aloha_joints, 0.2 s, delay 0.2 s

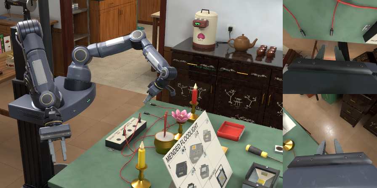R joints 28 21 -18 101 106 -6 70, 448 -605 958, 46 -48 -74, -72 -69 0, 28. L joints 20 66 41 70 132 -99 26, 475 201 867, -54 6 -84, -10 -99 0, 32. Torso joints 520. Base. Camera 1153 -1553 1722, -35 85 -40, 92 39 2
[0.354, 1.147, 0.712, 1.218, 2.296, -1.729, 0.458, 0.29, 0.493, 0.370, -0.316, 1.770, 1.852, -0.113, 1.215, 0.26, 0.520, 0.000, 0.000, 0.000]

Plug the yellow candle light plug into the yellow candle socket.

[0.339, 1.193, 0.696, 1.162, 2.299, -1.756, 0.448, 0.29, 0.495, 0.370, -0.315, 1.770, 1.852, -0.113, 1.215, 0.26, 0.520, 0.000, 0.000, 0.000]
